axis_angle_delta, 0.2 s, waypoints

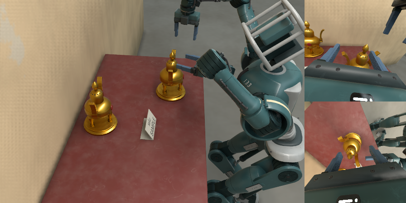R 418 -210 317, 1 -1 -100, -98 18 -1, 82. L 405 -82 252, 96 -29 -3, -29 -96 -1, 90. Base. Camera 279 1133 1021, 17 -75 -64, -98 -22 0

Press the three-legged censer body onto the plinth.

right position: -1.8 -1.8 0.7; rotation: -0.26 0.97 0.01 0.6; gripper: 9.1
left position: 0.0 3.0 3.6; rotation: -0.06 -0.54 0.84 0.1
base: 0.0 0.0 0.0
